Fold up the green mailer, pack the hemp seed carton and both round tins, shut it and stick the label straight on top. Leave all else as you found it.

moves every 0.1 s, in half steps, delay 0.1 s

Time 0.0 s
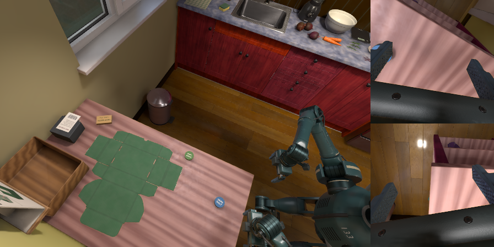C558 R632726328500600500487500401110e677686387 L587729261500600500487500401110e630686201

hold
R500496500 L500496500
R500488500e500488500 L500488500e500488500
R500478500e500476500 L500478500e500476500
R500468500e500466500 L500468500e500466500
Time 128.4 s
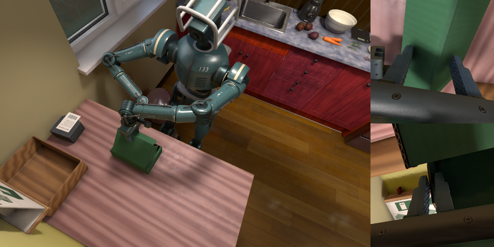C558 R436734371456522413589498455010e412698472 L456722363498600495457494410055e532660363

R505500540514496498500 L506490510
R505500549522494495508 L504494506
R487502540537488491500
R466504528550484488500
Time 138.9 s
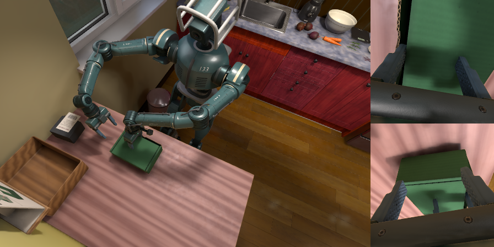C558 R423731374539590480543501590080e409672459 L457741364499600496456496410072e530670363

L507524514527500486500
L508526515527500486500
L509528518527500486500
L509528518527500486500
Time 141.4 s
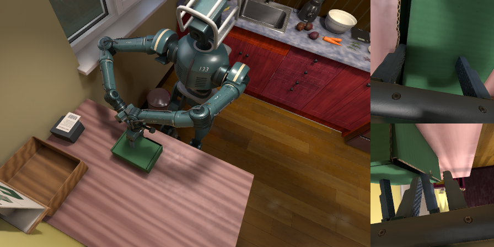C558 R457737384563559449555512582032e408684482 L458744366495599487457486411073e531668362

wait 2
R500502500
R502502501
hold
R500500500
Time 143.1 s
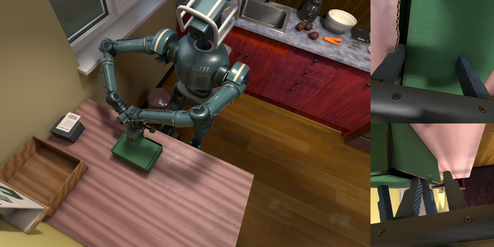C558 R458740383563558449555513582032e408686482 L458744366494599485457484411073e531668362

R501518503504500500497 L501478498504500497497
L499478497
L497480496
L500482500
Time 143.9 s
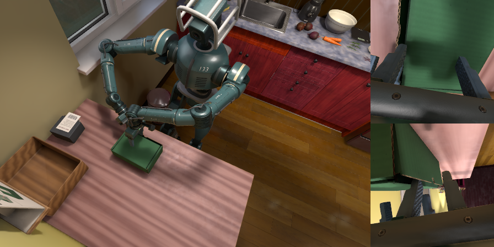C558 R458742383563558448556513582030e408687482 L458737366496599488456487411072e532665361

hold
R503510504 L500502496503500499496
R503504504 L502504492505500498485
R502494501 L505508489509500495500
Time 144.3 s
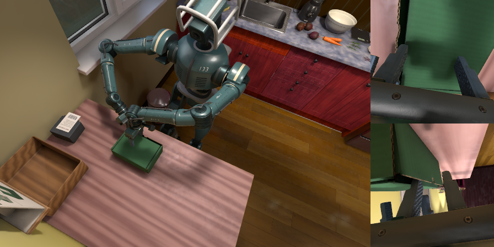C558 R458742383563558448556513582030e408687482 L458737365496599489456488411065e532665361

R503484499 L509510486512500494492
R503480499 L509514486509500495500
R501484498 L507518490505500498500
R500490500e498490499 L503522495503500499500e497508501
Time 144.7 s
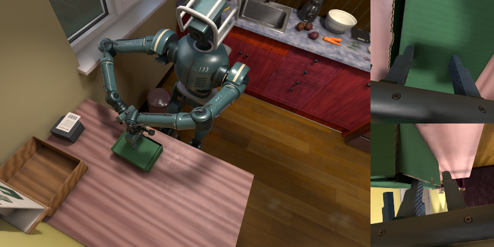C558 R458739383563559449555511582029e408685482 L460740363499600496456496410052e533668361

L500526496
L501530494
L501532494
L500530491
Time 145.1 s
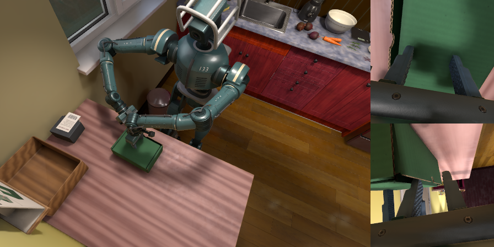C558 R458740384563560450556510583030e408684481 L460741363500600499456499410053e533669361

hold
hold
hold
R500482496 L503528490
R496482498 L504530491
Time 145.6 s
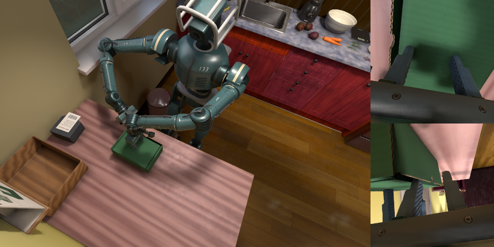C558 R458740384563560451556510583030e408684481 L460742363500600500456500410054e532670361

R493480501 L506532492
R486478502 L506536492
R480474506
R477472507 L509534491
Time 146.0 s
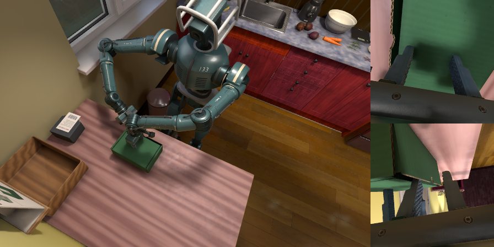C558 R458740384564560452555509583030e408685481 L459742364499600501456500410053e533670360

R475472506
R473472505
hold
R476476504
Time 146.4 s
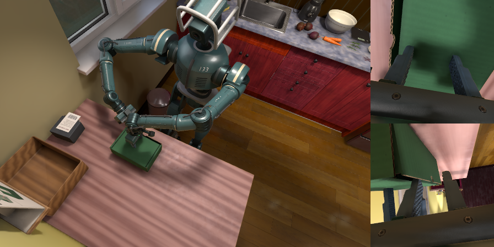C558 R456739385565559452554509584030e408685482 L459742365497600501457500410053e533670360

hold
hold
R479476503491506505500
R479476503486506507500
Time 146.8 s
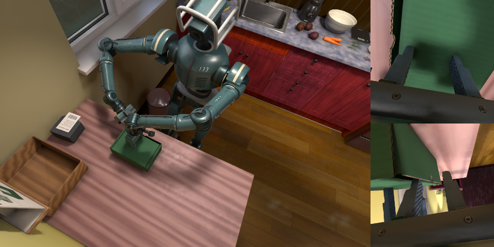C558 R456739385565559452554509584030e408685482 L459742365497600501457500409053e533670360

R481478502480504508500
R481480502477504511500
R484480501474504512500
R487480500474504512500
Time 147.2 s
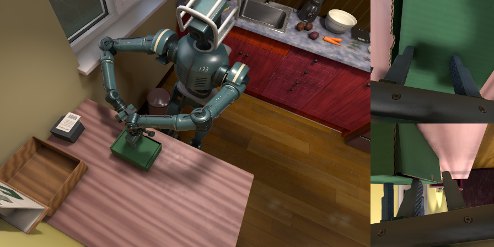C558 R456740385562557445553521582029e408685485 L459742365497600501457499410053e533670360

R487482498474504512500
R497500501477502511500
R502506496477502511500
R503506495480502510500
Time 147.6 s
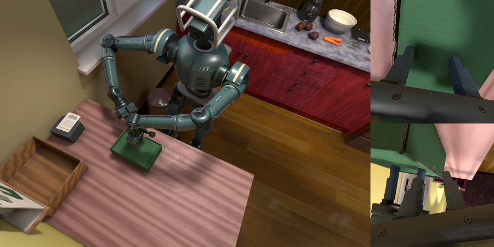C558 R455737385556551434552541575029e409685491 L460744364498600498457497410052e533670360

R503504495485500508500
R502502496491500505500
R499500497495500502500
R499502497
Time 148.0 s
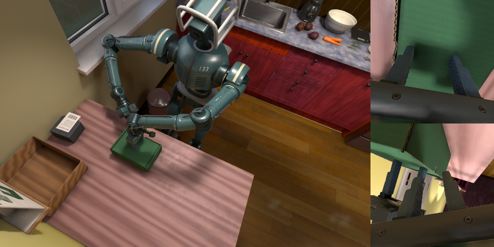C558 R455737385553547429550551570029e409687493 L460744364498600497457497410052e533670360

hold
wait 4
R500500496
hold
hold
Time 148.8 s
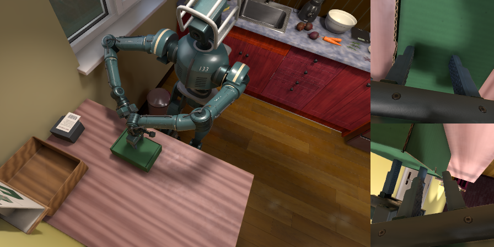C558 R455737385553546429550551570029e409687493 L460744364498600497457497410052e533670360

hold
R496494503 L506516492
R493486510 L505508494
R487472518 L507492495
R482464524 L507472499498502499500
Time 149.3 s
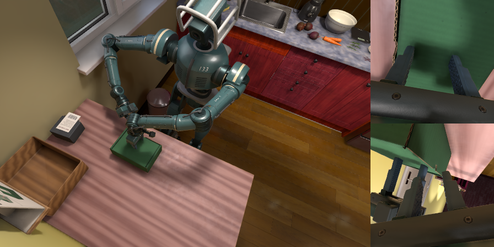C558 R455736385553546429550551570029e410686494 L460744363499600497457497410052e533670360

R485468522 L506448505499502506500
R492478516 L509440504498502508500e527456484
L510454503499500506500
R499498502 L506472501500500504500
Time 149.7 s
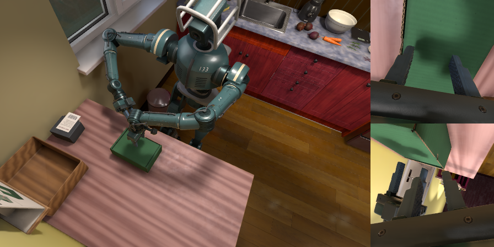C558 R452729390553546429549551570029e410682501 L462734363496600496456495410052e537664358

L503486499
hold
hold
hold
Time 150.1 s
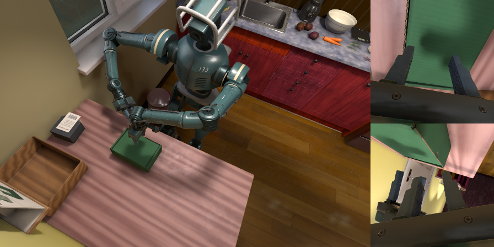C558 R451729391553546429549551570029e411682501 L463730364494600496456494410052e539661357

hold
hold
hold
R499500502
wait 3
B500500495
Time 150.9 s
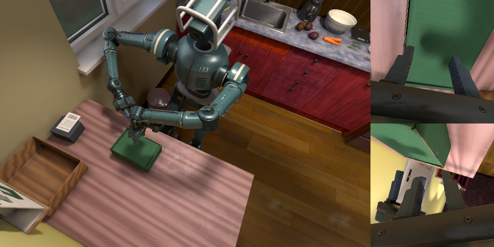C558 R451729391553546429549551570029e411682501 L463730364494600496456494410052e539661357

B500500481
B500500463
B501501451
B501501449
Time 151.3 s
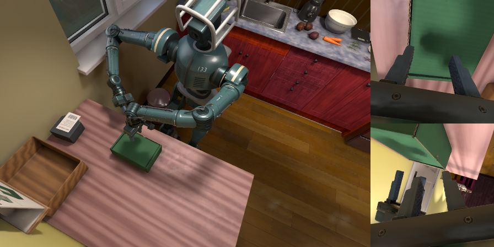C558 R446729398547547425555551566029e413682509 L456730370494600497449494414052e533661357

B500500458
B500500475
B500500488
B500501483
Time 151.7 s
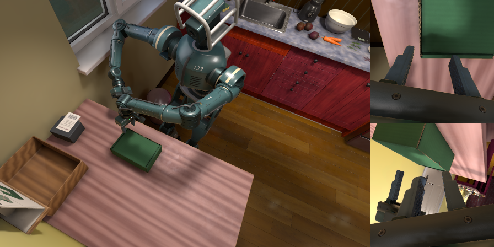C558 R440729409539546420562551560029e420682524 L446730380494600497440494420052e520661358

B500501467
B500500453
B500500450
B501501457
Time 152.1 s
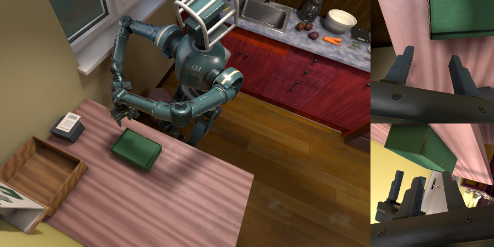C558 R435729419530546417568551553029e427682535 L438730390493600498432494427052e511661360

B501501473
B500500488
B500500484
B500500468
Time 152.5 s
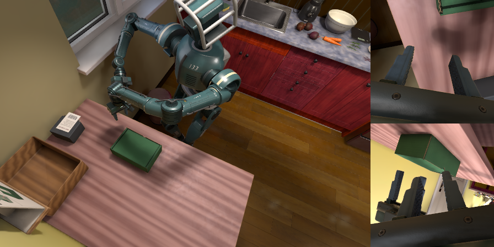C558 R432729427523546415572551547029e434682545 L433731397493600499426494433052e502661363

B500501454
B500501449
L502500501 B500500455
B500500470
